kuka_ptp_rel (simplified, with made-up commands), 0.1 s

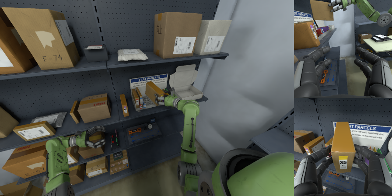R joints 28 1 38 99 71 -87 83, 643 -304 1245, 93 27 -23, 29 -96 5, 47, tips 18 -31 147, 18 31 146, -18 32 146, -18 -31 146. L joints 20 28 12 52 139 -142 45, 573 125 1064, 0 -99 -12, -99 2 -17, 65, tips 18 40 147, 18 -40 147, -18 -40 146, -18 40 146. Torso joints 789. Base. Head -19 36. Camera 117 -29 1652, 77 -26 -59, -32 -95 0

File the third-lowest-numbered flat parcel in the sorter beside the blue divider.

R: PTP_REL {A1 -3.58, A2 0.97, A3 0.01, A4 -1.92, A5 -7.28, A6 1.10, A7 3.97}
R: GRIP(31.3)
L: GRIP(65.1)
